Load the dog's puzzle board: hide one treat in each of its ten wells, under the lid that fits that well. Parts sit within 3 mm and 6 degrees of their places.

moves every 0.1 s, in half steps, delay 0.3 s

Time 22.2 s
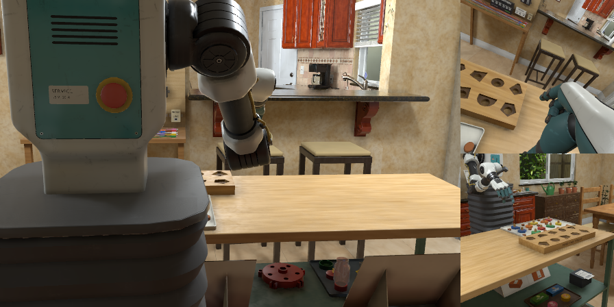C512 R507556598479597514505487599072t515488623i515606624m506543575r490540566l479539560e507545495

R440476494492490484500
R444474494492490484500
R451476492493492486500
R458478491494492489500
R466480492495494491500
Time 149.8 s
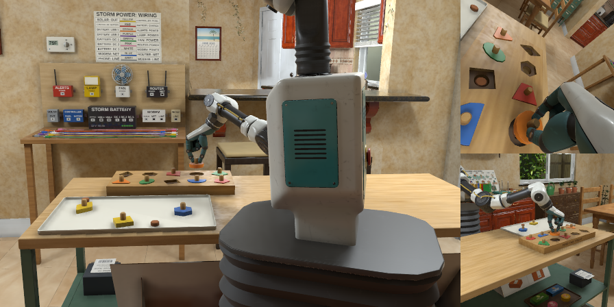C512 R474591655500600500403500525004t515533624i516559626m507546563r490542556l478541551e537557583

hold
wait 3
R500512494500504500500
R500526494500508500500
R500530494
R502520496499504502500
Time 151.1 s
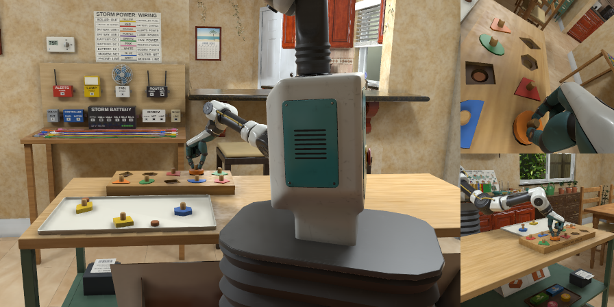C512 R473598655500600500404500529004t515533624i516559626m507546563r490542556l478541551e538560582

R502514494
hold
hold
hold
R501496492
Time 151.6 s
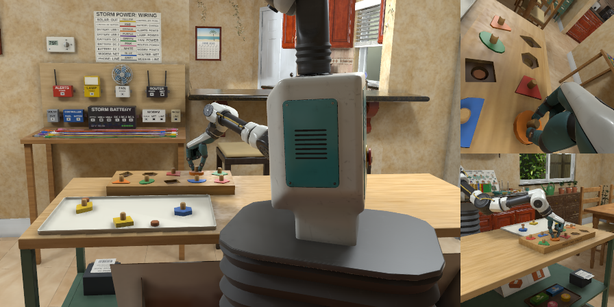C512 R474599655499600501404499529004t515533624i516559626m507546563r490543556l478541551e538560581

R501480492
R501464492
R500454494
R502456496
R502468496
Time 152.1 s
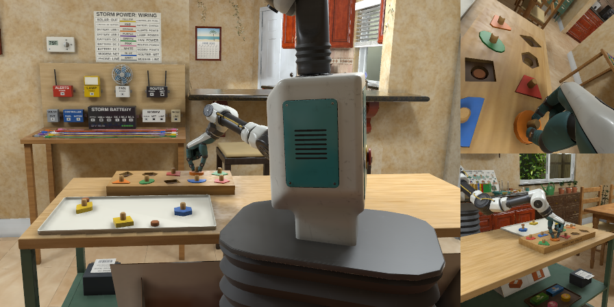C512 R473598655499600500404500529004t516533624i516559626m507546563r490543556l478541551e538560582

R503482497
hold
hold
hold
hold
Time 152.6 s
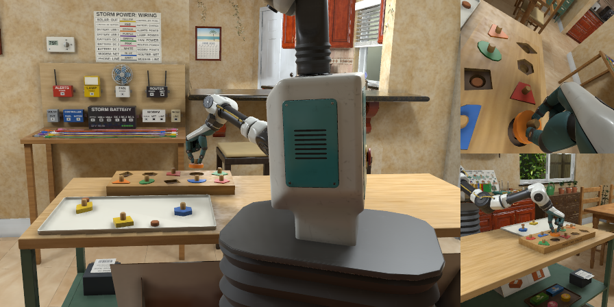C512 R473591655500600500404500529004t516533624i516559626m507546563r490543556l478541551e538558583

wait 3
R503510497500498500500
R504524500500494500500
R503530499
R503520499
R502512496
R503506497
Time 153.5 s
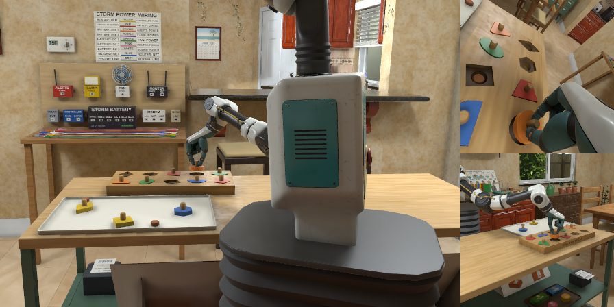C512 R474595655500600499404500527004t516533624i516559626m507546563r490543556l478541551e537558582

R502506496
R503506497t501515495
R502510496
R502512494
R502508494
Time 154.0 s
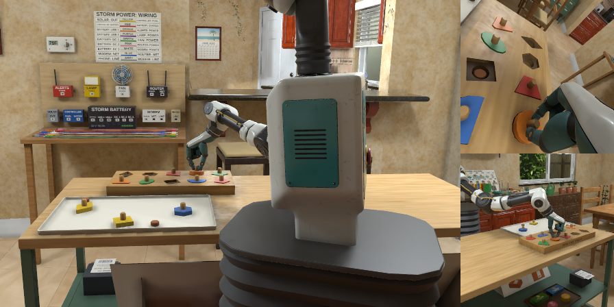C512 R473599655500600500404500526004t516533624i516559626m507546563r490543556l478541551e536559582

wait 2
Rt501511497i502489497
R503494497t500504499i500496499
Rt500499500i500501500
R503494497t500497500i500503500
R503484497t500495500i499505500
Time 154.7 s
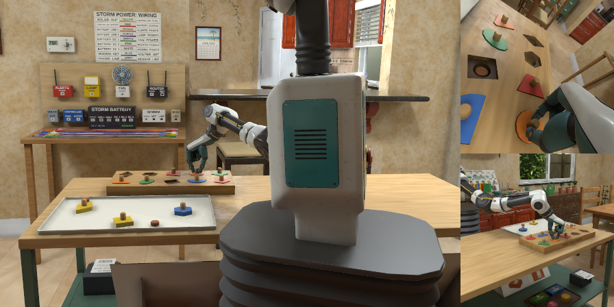C512 R473601655499600500404500527004t516533624i516559626m507546563r490543556l478541551e536559581

R502470494t499491499i499509499m500498504r500499502l500499501
R497456486500498500500t499495500m500497505r500498506l500498505
R492452473500496500500i500504500m500499505r500499504l500499504
R483464452496492500500m500500503
R474482426493488501500i500499500m500500502r500500502l501500502
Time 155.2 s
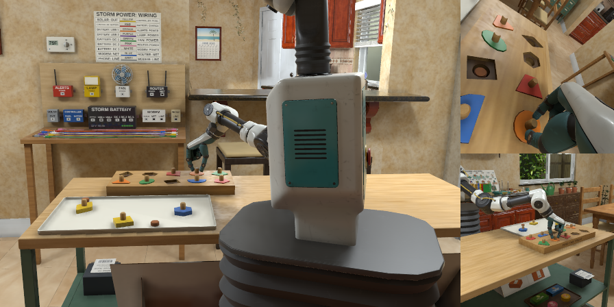C512 R474598655500600500404500527015t515526624i515567625m507544565r490542557l478541552e537559582

R464494400490482502500m500500502
R456496382488480504500m500500502r500500502
R453496374486480503500m500500502r500500502l500500502
R450498371484480502500m500500502r500500502
R450496371487478501500m500500502r500500502l500500502
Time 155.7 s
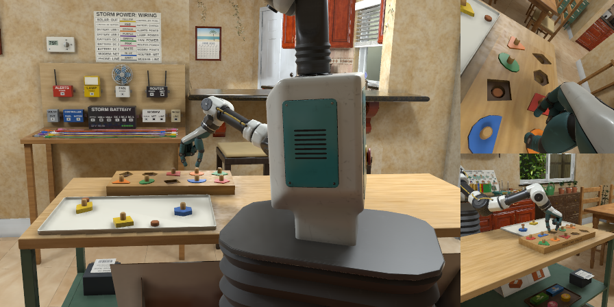C512 R467592640499600495401500517016t515525625i515569625m507543569r490541563l479540557e544563581

R448496370487478501500m500500502
R449496372487478501500m499500502r500499501
R449498372485478500500
R449496372486478498500m500501502r500499501
R448496372486480498500
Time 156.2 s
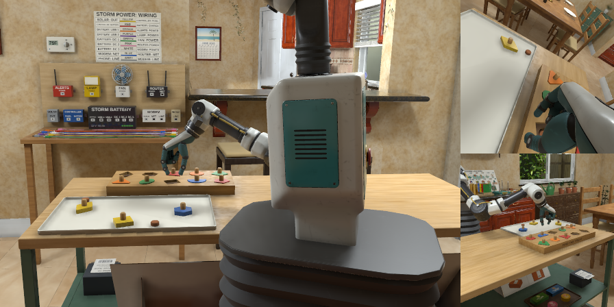C512 R455592609500599484400500500016t515525625i515568625m507543572r490541565l478540559e541572576

R449496372487480499500
R449496372487478499500
R449496372488478497500
R449498374486478496500
R454510387488482497500
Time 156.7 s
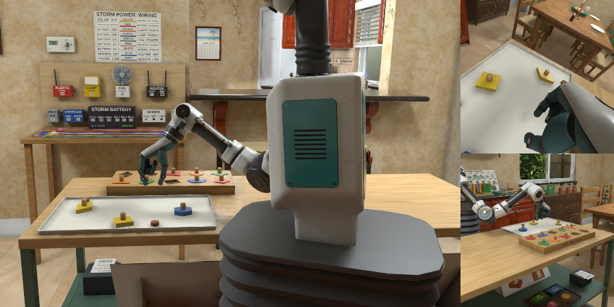C512 R442593578504596474402500482016t515525625i515569625m507544574r490540566l478540559e525582562

R463520407491484496500
R475528431494490498500
R484526454496492498500
R493518475
hold
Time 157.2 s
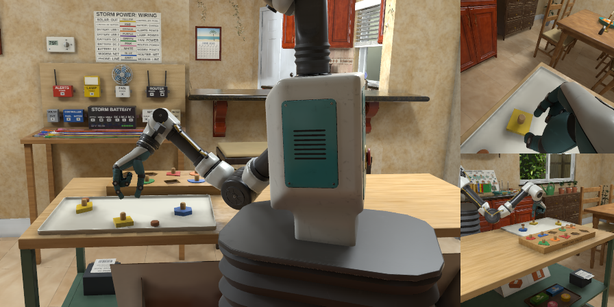C512 R431595551512593466406500467016t515525625i515569625m507544574r490540566l478540559e510587544

hold
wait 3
R500498500
hold
hold
hold
